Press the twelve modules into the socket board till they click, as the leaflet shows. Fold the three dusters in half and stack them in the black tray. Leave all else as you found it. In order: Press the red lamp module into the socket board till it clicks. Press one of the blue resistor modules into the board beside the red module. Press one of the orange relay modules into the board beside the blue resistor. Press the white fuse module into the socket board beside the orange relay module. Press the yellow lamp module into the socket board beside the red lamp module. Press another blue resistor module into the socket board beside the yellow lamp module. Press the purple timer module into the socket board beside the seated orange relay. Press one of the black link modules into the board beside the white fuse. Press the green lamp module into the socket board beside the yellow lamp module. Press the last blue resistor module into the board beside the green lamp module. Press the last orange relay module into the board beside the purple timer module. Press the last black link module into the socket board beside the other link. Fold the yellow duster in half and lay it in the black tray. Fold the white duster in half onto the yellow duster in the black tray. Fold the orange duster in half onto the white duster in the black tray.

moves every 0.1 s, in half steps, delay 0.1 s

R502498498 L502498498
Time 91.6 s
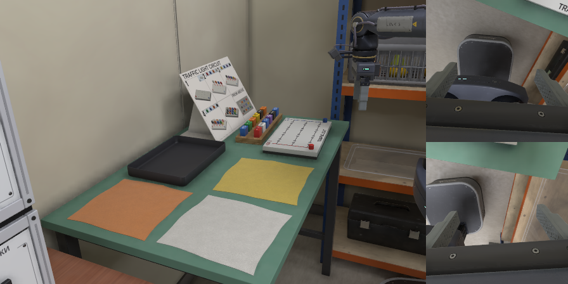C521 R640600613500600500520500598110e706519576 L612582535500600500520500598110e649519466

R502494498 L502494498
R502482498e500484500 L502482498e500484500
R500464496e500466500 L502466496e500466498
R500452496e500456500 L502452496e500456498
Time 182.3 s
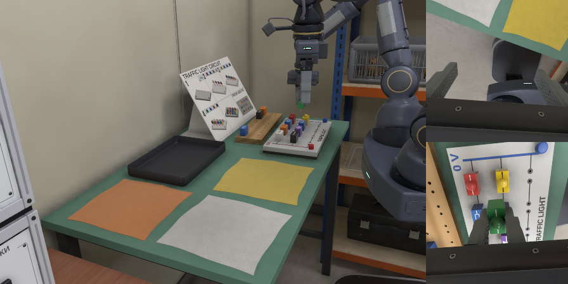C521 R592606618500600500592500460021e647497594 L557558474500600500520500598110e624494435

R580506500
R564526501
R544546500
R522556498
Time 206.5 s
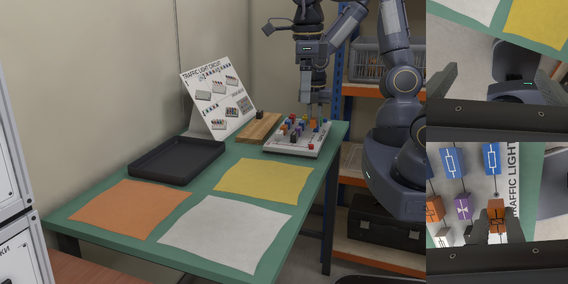C521 R592616587500600500591500459021e642496590 L557558474500600500520500598110e624494435

R502522500
R502512500
hold
hold
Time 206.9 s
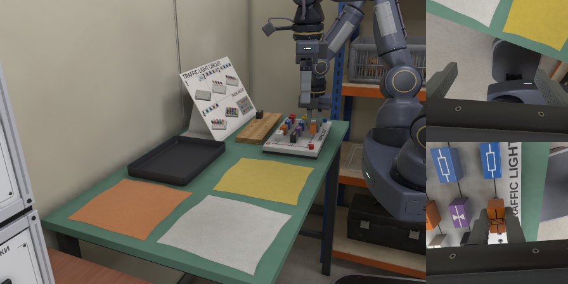C521 R592620587500600500591500460021e637497592 L557558474500600500520500598110e624494435

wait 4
R500500500
hold
hold
hold
R504500500
R504502500
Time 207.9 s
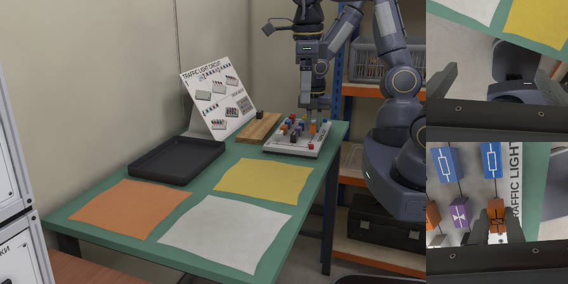C521 R592621587500600500591500460021e636498592 L557558474500600500520500598110e624494435

R502504500
R502508500
R502510500
R502510500
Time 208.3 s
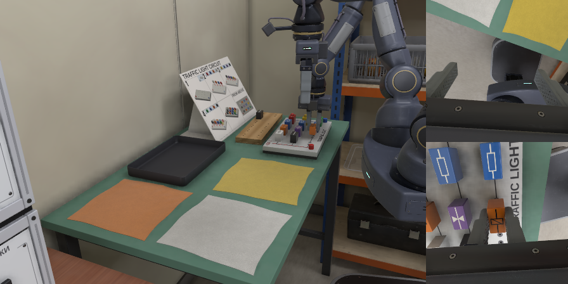C521 R592622587500600500591500460021e635498592 L557558474500600500520500598110e624494435

hold
hold
hold
R502504500
R502508500
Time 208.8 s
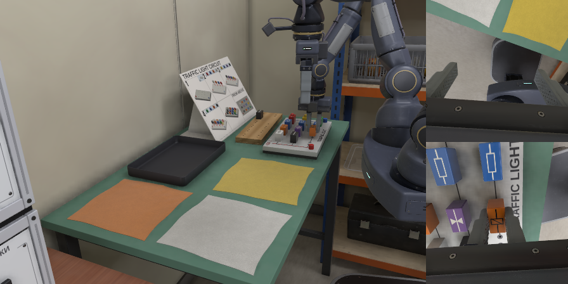C521 R592623587500600500591500460021e634498592 L557558474500600500520500598110e624494435

R502512500
R502514500
R502518500
R502520500
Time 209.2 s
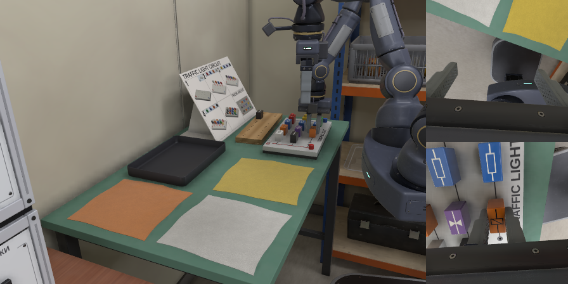C521 R592624587500600500592500460021e633499593 L557558474500600500520500598110e624494435

R502518500
R502518500
R502520500
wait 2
R502514500
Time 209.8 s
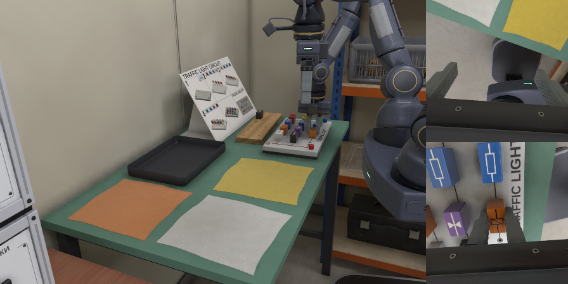C521 R592625587500600500591500460021e631499593 L557558474500600500520500598110e624494435

R502508500
R502502500
R502496500
hold
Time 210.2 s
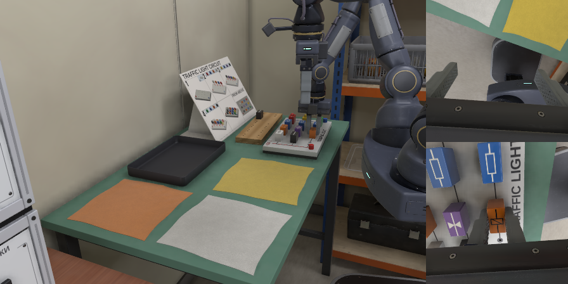C521 R592625587500600500591500460021e632499593 L557558474500600500520500598110e624494435

R502494500
hold
hold
R502494500500500500519
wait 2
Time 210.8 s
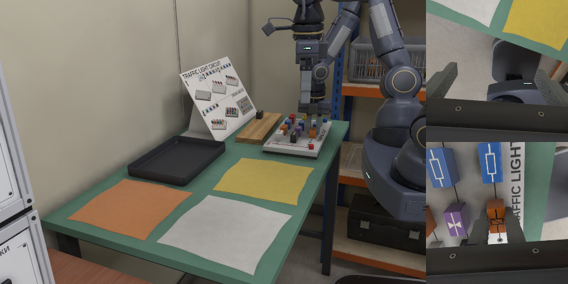C521 R592625587500600500592500460021e632499593 L557558474500600500520500598110e624494435

hold
R502498498
hold
hold
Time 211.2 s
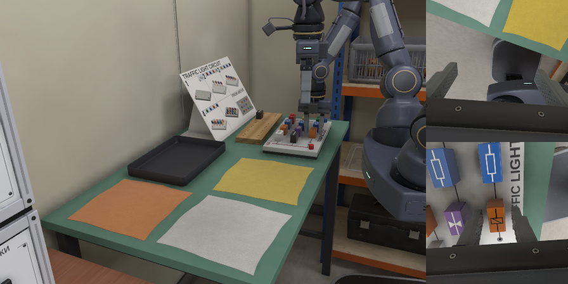C521 R592625587500600500591500460040e633499593 L557558474500600500520500598110e624494435

hold
R502490500
R502478498
R500464498
R500456500
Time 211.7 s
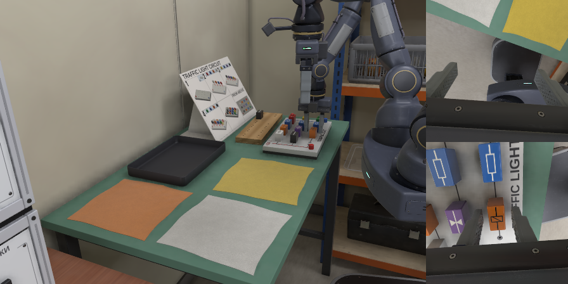C521 R592623587500600500591500460040e635498592 L557558474500600500520500598110e624494435

R497448508
R492444515
R478456536
R466476557
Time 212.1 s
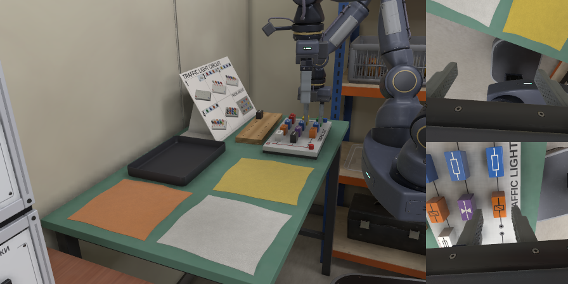C521 R591612589500600500592500460040e644496591 L557558474500600500520500598110e624494435

R459494568
R456498572
R459500570
R459498570
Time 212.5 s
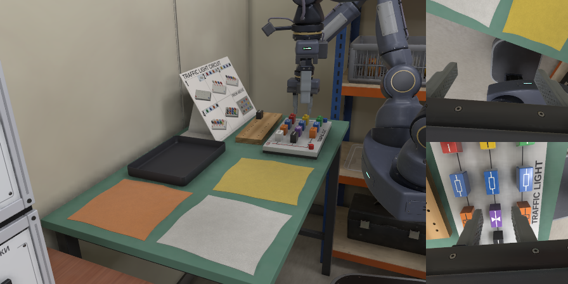C521 R583609602500600500591500460040e640497593 L557558474500600500520500598110e624494435

R458498572
R456498572502498502500
R456500572
R459500570
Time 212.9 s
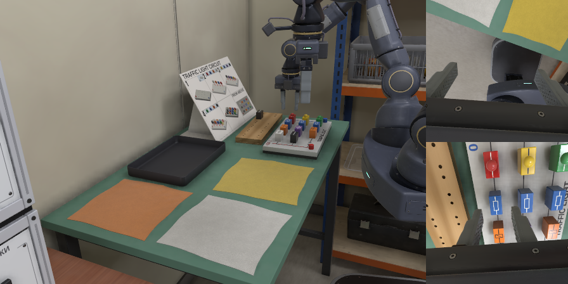C521 R574609617500600500592500460040e632501597 L557558474500600500520500598110e624494435

R459498570
R457498568
R457498568e463538532
R459498568502498500500
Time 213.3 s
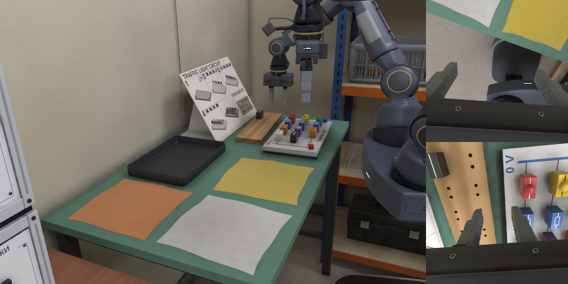C521 R563609634500600500592500460040e621510604 L557558474500600500520500598110e624494435

R459500570
R457502570
R459512566
R466524557
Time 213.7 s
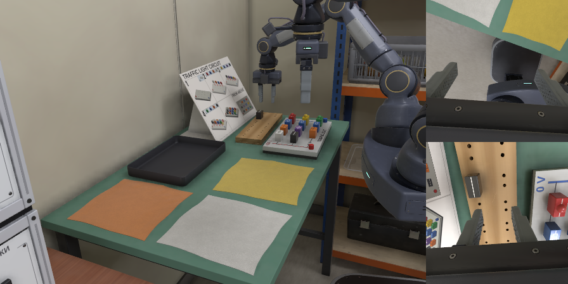C521 R556610647500600500592500461040e615517609 L557558474500600500520500598110e624494434

R480544536
R490558515
R500556502
R502548498
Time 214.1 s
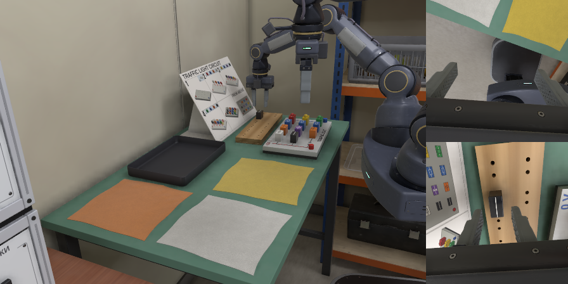C521 R550618656500600500592500461040e609527614 L557558474500600500520500598110e624494434

R502534498
R500524498
R500514498
hold
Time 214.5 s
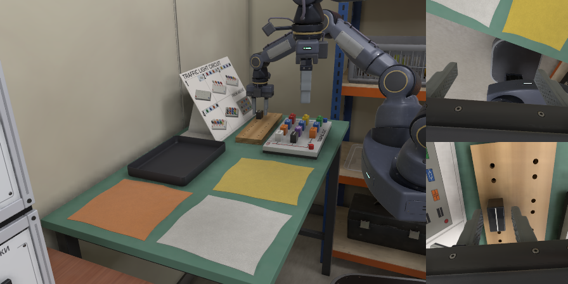C521 R550627656500600500592500461040e607530615 L557558474500600500520500598110e624494434

hold
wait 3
R502496498
hold
hold
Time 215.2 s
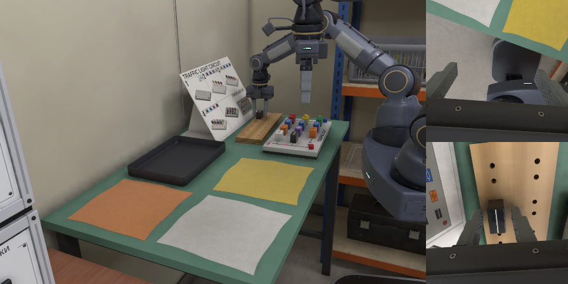C521 R550627656500600501592500461040e606530615 L557558474500600500520500598110e624494434

hold
R502498498500500500460
hold
hold
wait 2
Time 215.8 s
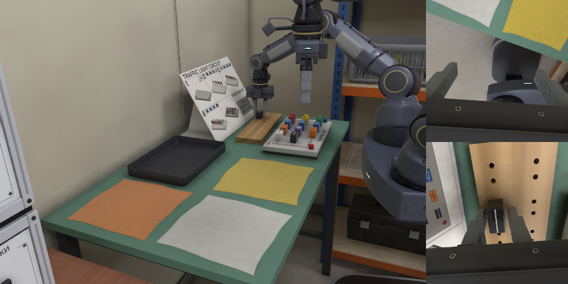C521 R551627655500600501592500461024e607530615 L557558474500600500520500598110e624494434

hold
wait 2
R500488498
R500478498
R502466498
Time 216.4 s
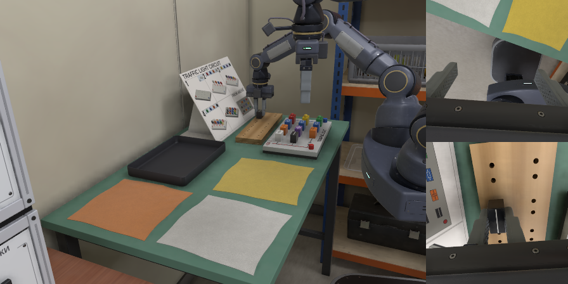C521 R550626655500600501592500461021e607530615 L557558474500600500520500598110e624494434

R502460498
R500448498
R500440498
R507434489
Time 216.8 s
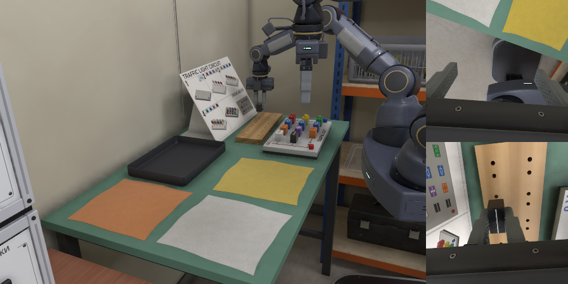C521 R550617655500600501592500461021e608526613 L557558474500600500520500598110e624494434

R513434475
R521454452
R529478435
R534494425e536458478
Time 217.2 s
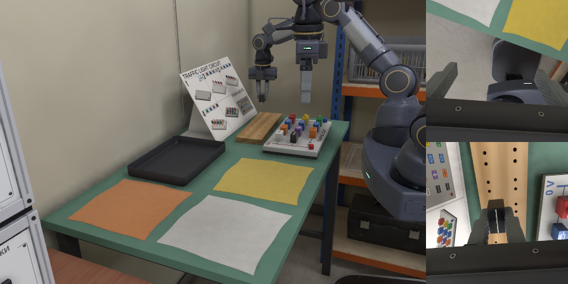C521 R554606647500600501592501461021e615516607 L557558474500600500520500598110e624494434

R534498423
R534498421
R534496421
R534498423
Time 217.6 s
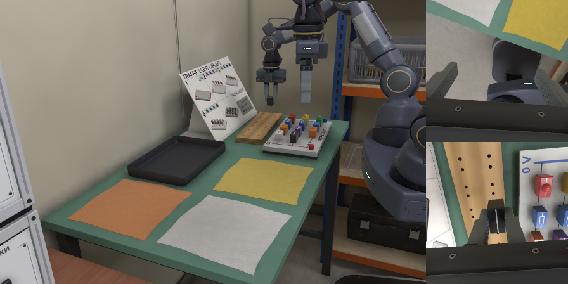C521 R561606631500600501592501461021e623507602 L557558474500600500520500598110e624494435

R534498421498502500500
R534498423
R534498423
R534498423
